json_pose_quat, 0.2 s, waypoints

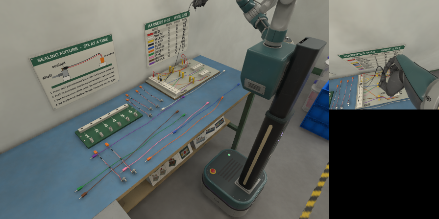R 578 -75 1276, 9 58 -81, 87 -44 -21, 0, tips 20 36 106, 20 56 107, 7 45 63, -10 43 56, -22 42 51. Base. Camera -260 967 1608, 55 -52 -65, -69 -73 -1
{"arm": {"position": [0.578, -0.075, 1.276], "rotation": [0.238, -0.826, -0.473, -0.194], "gripper": 0.000, "thumb": [0.020, 0.036, 0.106], "index": [0.020, 0.056, 0.107], "middle": [0.007, 0.045, 0.063], "ring": [-0.010, 0.043, 0.056], "little": [-0.022, 0.042, 0.051]}, "base": [0.000, 0.000, 0.000]}

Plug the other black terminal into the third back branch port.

{"arm": {"position": [0.602, -0.130, 1.273], "rotation": [0.238, -0.826, -0.473, -0.193], "thumb": [0.021, 0.046, 0.101], "index": [0.020, 0.047, 0.102], "ring": [-0.010, 0.043, 0.055], "little": [-0.021, 0.041, 0.051]}}
